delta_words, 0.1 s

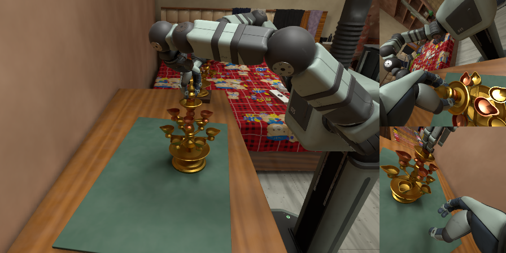R 15 339 872, 9 99 -12, -83 1 -56, 35, tips 13 16 104, 20 63 105, 5 63 105, -8 34 55. L 8 274 678, 0 100 1, -64 0 -77, 19, tips 13 -22 104, 21 -54 105, 5 -51 105, -9 -36 47. Base. Camera 547, 1 50 87, 100 -2 0

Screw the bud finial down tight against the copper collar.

R right 1 near 1 open 1t500500500i500500500m500500500r500500500 L right 1 up 1 near 1 cw 5 close 14t500498500i499501500m500501500r500500500 B500500500
